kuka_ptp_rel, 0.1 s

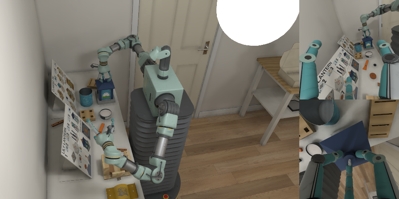R joints 122 89 -126 122 -125 107 -38, 323 -458 193, -2 -1 -100, -79 -61 3, 38, tips 0 -26 146, 23 14 146, -24 14 147. L joints 25 43 4 110 -83 89 -149, 441 203 368, 17 -98 -7, -96 -18 22, 142, tips 0 82 147, 71 -41 147, -71 -41 147. Torso joints 460. Base. Camera 534 1266 1491, -25 -72 -65, -96 26 9

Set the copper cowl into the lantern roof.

R: GRIP(39.9)
